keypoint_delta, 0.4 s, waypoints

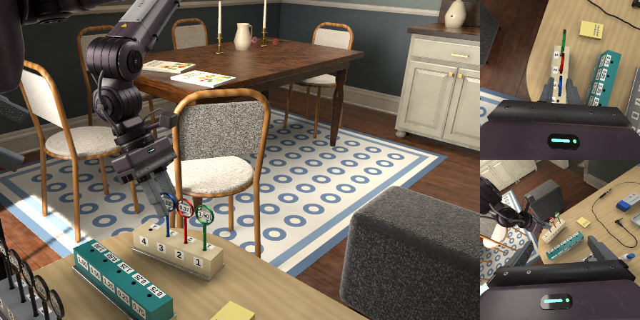R -284 205 524, 71 60 37, 34 17 -93, 110. L -123 409 703, 42 87 -24, -49 0 -87, 24. Camera 520, 1 41 91, 100 -3 0

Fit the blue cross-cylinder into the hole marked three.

R500500500500500500500500500 L492474504489500479512500521
